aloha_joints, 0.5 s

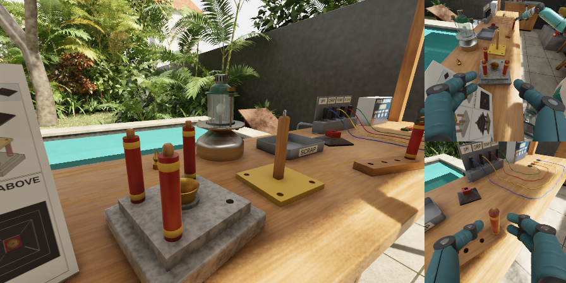R joints 20 63 16 77 -141 53 -71, 543 -718 998, 73 -42 -53, -50 -87 1, 40, tips 0 -29 146, 12 28 147, -12 28 147. L joints 28 80 5 131 -68 56 -104, 378 174 1140, 36 -77 -53, -91 -42 -1, 63, tips 0 41 145, 12 -40 147, -12 -39 146. Torso joints 482. Base. Head -14 16. Camera 199 -23 1084, 93 -23 -28, -24 -97 0
[0.481, 1.398, 0.094, 2.291, -1.193, 0.985, -1.813, 0.50, 0.000, 0.041, 0.145, 0.012, -0.040, 0.147, -0.012, -0.039, 0.146, 0.349, 1.098, 0.277, 1.347, -2.463, 0.919, -1.235, 0.32, 0.000, -0.029, 0.146, 0.012, 0.028, 0.147, -0.012, 0.028, 0.147, 0.482, 0.000, 0.000, 0.000, -0.245, 0.280]

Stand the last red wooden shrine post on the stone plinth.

[0.482, 1.397, 0.093, 2.290, -1.193, 0.985, -1.813, 0.50, 0.000, 0.041, 0.145, 0.012, -0.040, 0.147, -0.012, -0.039, 0.146, 0.402, 1.078, 0.234, 1.263, -2.470, 0.869, -1.265, 0.28, 0.000, -0.026, 0.146, 0.012, 0.025, 0.147, -0.012, 0.025, 0.147, 0.482, 0.000, 0.000, 0.000, -0.244, 0.279]
